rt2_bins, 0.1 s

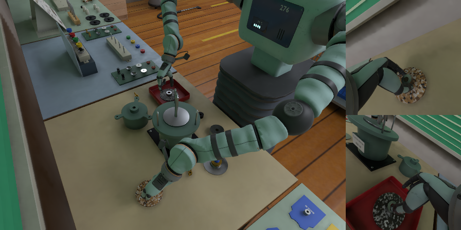R 360 -231 61, -5 27 -96, 98 19 0, 34, tips 13 7 104, 13 71 106, 5 36 62. L 658 142 18, 11 -29 -95, -94 -34 0, 13, tips 13 -21 104, 14 -57 105, 6 -37 58. Base. Camera 761 421 686, -38 -57 -73, -84 54 2

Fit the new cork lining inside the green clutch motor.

0 128 128 128 128 128 128 148 128 128 128 128 128 128 128 128 128 128 128 128 128 128 128 255 128 127 128 128 129 128 128 128 127 128 128 128
